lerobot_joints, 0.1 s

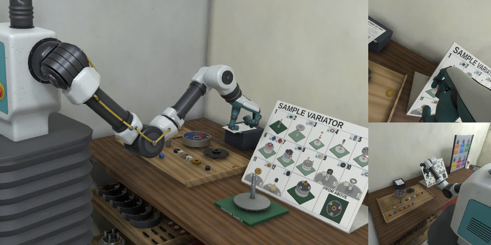R joints 38 12 90 -2 -90 17, 594 -347 177, 3 -1 -100, 93 -37 3, 25, tips 16 19 107, 16 74 108, 6 44 74, -10 40 66, -22 39 60. Torso joints 398. Base. Camera -747 -1358 761, 68 66 -32, 70 -71 4
{"j1.pos": 37.9, "j2.pos": 11.8, "j3.pos": 89.6, "j4.pos": -2.0, "j5.pos": -89.9, "j6.pos": 17.2, "grip.pos": 26, "thumb_x.pos": 16.0, "thumb_y.pos": 18.7, "thumb_z.pos": 106.7, "index_x.pos": 16.4, "index_y.pos": 74.1, "index_z.pos": 107.7, "middle_x.pos": 6.0, "middle_y.pos": 43.6, "middle_z.pos": 74.3, "ring_x.pos": -10.0, "ring_y.pos": 40.3, "ring_z.pos": 66.0, "little_x.pos": -21.5, "little_y.pos": 38.7, "little_z.pos": 59.9, "t1.pos": 398.4, "forward.pos": 0.0, "left.pos": 0.0, "turn_left.pos": 0.0}

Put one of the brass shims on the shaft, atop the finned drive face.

{"j1.pos": 41.0, "j2.pos": 7.5, "j3.pos": 81.9, "j4.pos": -1.1, "j5.pos": -84.1, "j6.pos": 10.2, "grip.pos": 25, "thumb_x.pos": 16.1, "thumb_y.pos": 19.3, "thumb_z.pos": 106.7, "index_x.pos": 16.4, "index_y.pos": 73.3, "index_z.pos": 107.6, "middle_x.pos": 6.0, "middle_y.pos": 43.6, "middle_z.pos": 73.3, "ring_x.pos": -10.0, "ring_y.pos": 40.3, "ring_z.pos": 65.0, "little_x.pos": -21.4, "little_y.pos": 39.2, "little_z.pos": 59.0, "t1.pos": 398.4, "forward.pos": 0.0, "left.pos": 0.0, "turn_left.pos": 0.0}
